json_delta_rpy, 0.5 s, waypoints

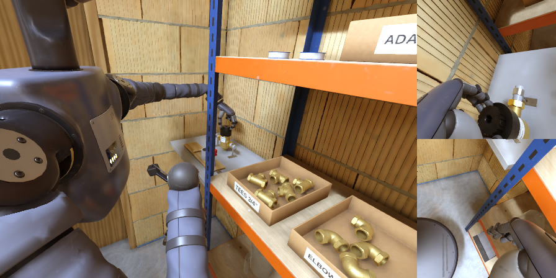R 259 2 902, -32 -21 -92, 55 75 -36, 96, tips 15 -12 123, 21 106 124, 4 106 125, -13 107 122, -28 104 102. L 530 595 1004, -1 1 -100, -89 45 1, 43, tips 17 -17 124, 24 -76 126, 6 -75 126, -10 -42 56, -22 -42 51. Base. Camera 271 -409 1374, 14 91 -40, 99 -14 3

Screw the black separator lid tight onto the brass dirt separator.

{"right": {"position": {"x": -0.2, "y": -0.5, "z": 0.1}, "rotation": {"roll": 0.0, "pitch": -0.1, "yaw": 0.0}}, "left": {"position": {"x": -1.0, "y": -3.0, "z": -0.6}, "rotation": {"roll": -0.3, "pitch": -0.1, "yaw": 44.1}, "grip": 0.51, "thumb": {"thumb_x": -1.3, "thumb_y": 2.1, "thumb_z": 0.0}, "index": {"index_x": -0.2, "index_y": -2.8, "index_z": 0.0}, "middle": {"middle_x": 0.0, "middle_y": -4.7, "middle_z": 0.0}, "ring": {"ring_x": 0.1, "ring_y": 1.2, "ring_z": 7.0}, "little": {"little_x": 0.3, "little_y": 1.8, "little_z": 5.9}}, "base": {"forward": -0.1, "left": 0.0, "turn_left": 0.0}}
